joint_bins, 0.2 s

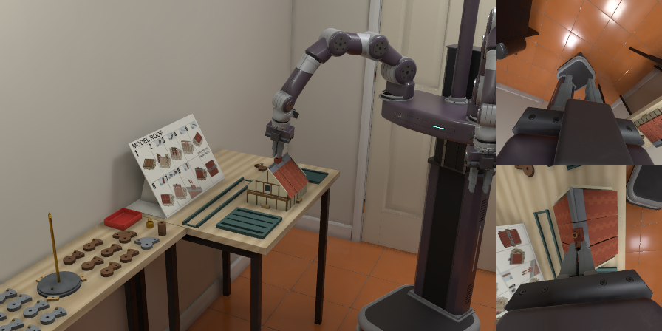R joints 16 52 17 73 -23 42 -23, 497 -373 192, -11 -24 -96, -43 89 -17, 8. L joints 30 14 35 108 0 25 13, 331 345 259, -3 -2 -100, 68 -73 -1, 28. Torso joints 860. Base. Camera 1823 1141 948, -57 -73 -37, -79 62 0

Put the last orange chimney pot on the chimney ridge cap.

127 130 129 127 123 127 134 0 128 128 128 128 128 128 128 77 128 128 128 128
